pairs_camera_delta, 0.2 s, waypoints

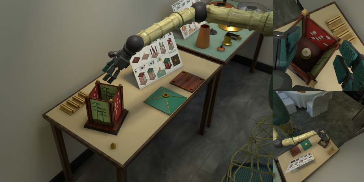R -153 -84 1557, -62 65 43, -11 -62 77, 69. Base. Camera 1222, -1 -78 -63

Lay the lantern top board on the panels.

position x=+79 y=-49 z=+58 rotation rx=+0.1 ry=-0.3 rz=-0.7 | base forward=+0 left=+0 turn_left=+0.0
